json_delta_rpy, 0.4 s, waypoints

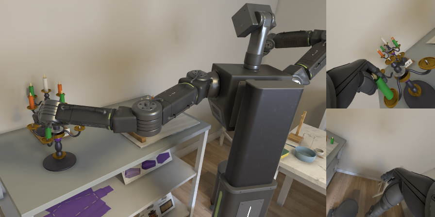R 482 -301 1184, 0 0 -100, 100 0 0, 81, tips 13 -10 103, 18 89 104, 3 90 105, -11 90 102, -24 88 86. L 103 775 1044, 33 9 -94, -83 -45 -34, 0, tips -5 -45 96, 21 -41 104, 6 -47 106, -8 -36 46, -19 -36 42. Base. Camera -803 594 1543, 87 -25 -42, -24 -97 9

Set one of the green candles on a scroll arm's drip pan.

{"right": {"position": {"x": -0.6, "y": 1.5, "z": 0.9}}, "left": {"position": {"x": 0.6, "y": 0.3, "z": 5.2}, "rotation": {"roll": -0.4, "pitch": 0.2, "yaw": 0.0}, "thumb": {"thumb_x": 19.6, "thumb_y": -16.6, "thumb_z": -7.1}, "index": {"index_x": -4.6, "index_y": 13.4, "index_z": -7.0}, "middle": {"middle_x": -2.2, "middle_y": 16.7, "middle_z": -9.4}, "ring": {"ring_x": -0.1, "ring_y": -0.1, "ring_z": -0.1}, "little": {"little_x": 0.2, "little_y": 0.0, "little_z": -0.1}}}
